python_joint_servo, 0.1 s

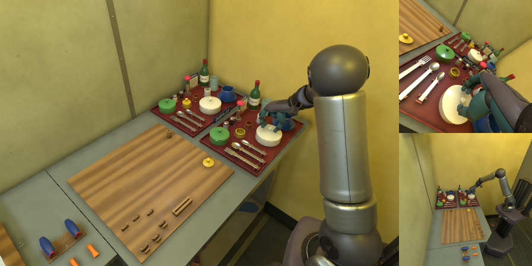R joints 46 32 -37 101 71 55 -104, 298 -438 74, 3 1 -100, 95 -30 3, 33, tips 15 23 124, 24 71 125, 6 70 125, -10 40 65, -21 39 60. Torso joints 588. Base. Camera 256 357 707, 29 -69 -67, -92 -40 1
arm.servo_j([0.802, 0.559, -0.645, 1.763, 1.238, 0.960, -1.807])
arm.gripper.move(0.033)
arm.move_thumb(0.015, 0.023, 0.124)
arm.move_index(0.024, 0.071, 0.125)
arm.move_middle(0.006, 0.070, 0.125)
arm.move_ring(-0.010, 0.040, 0.065)
arm.move_little(-0.021, 0.039, 0.060)
torso.move(0.588)
base.move(0.000, 0.000, 0.000)

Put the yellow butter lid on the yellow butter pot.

arm.servo_j([0.694, 0.468, -0.649, 1.837, 1.200, 0.886, -1.732])
arm.move_middle(0.006, 0.071, 0.125)
arm.move_ring(-0.010, 0.040, 0.066)
